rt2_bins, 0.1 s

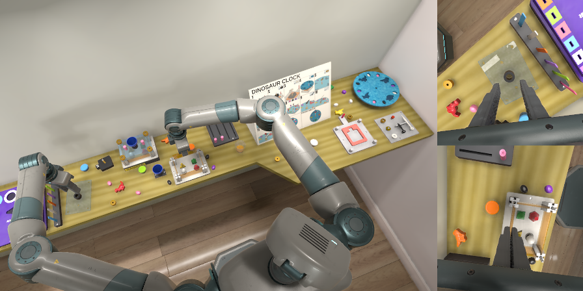R 637 92 942, 0 0 -100, -100 6 0, 2. L 670 586 935, 0 0 -100, 55 83 0, 42. Base. Camera 61 143 2041, 44 -16 -88, -40 -92 -3

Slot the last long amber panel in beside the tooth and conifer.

0 128 128 121 128 128 128 254 126 129 119 128 128 128 171 128 128 128
